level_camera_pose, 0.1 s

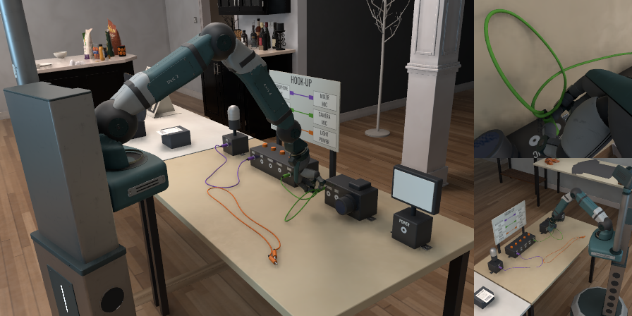R 241 600 1268, 76 61 -23, -39 71 59, 2, tips 18 34 107, 18 57 109, 7 46 62. Base. Camera 672, -2 35 94, 100 6 0
R560650567576561477461571559002t500500500i500500500m500500500 B500500500

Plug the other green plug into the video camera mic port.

R563655563573563474460570560000t500505497i501494496
